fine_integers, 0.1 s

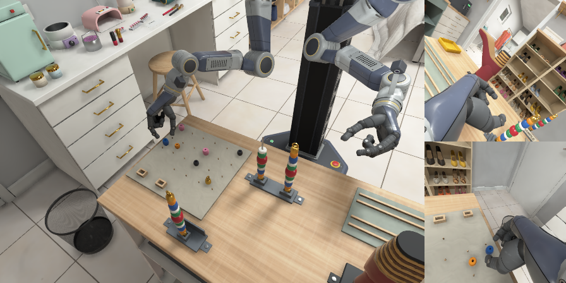R 574 -302 53, 26 27 -93, 71 -71 0, 20, tips 15 23 124, 15 71 125, 6 44 75, -10 40 66, -22 39 60. L 473 235 174, 78 -60 -18, -61 -79 0, 21, tips 16 -21 125, 15 -72 125, 7 -44 74, -10 -40 66, -22 -39 60. Base. Camera 992 237 652, -55 -45 -71, -55 83 -9
57437,-30176,5348,-27211,-11298,-5275,1981,1531,2258,12441,1497,7098,12526,608,4380,7474,-985,4032,6620,-2157,3890,6008,47276,23459,17437,20247,-6824,16923,2133,1554,-2130,12475,1533,-7156,12522,666,-4371,7360,-1002,-4000,6619,-2169,-3888,5965,0,0,0

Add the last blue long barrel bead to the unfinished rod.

57806,-30257,3669,-27210,-11292,-5264,1956,1536,2349,12394,1556,7122,12538,589,4383,7503,-927,4037,6587,-2062,3909,5981,47279,23447,17437,20254,-6821,16912,2150,1568,-2065,12476,1530,-7148,12520,664,-4361,7335,-1008,-4005,6569,-2146,-3882,5968,-3,4,3
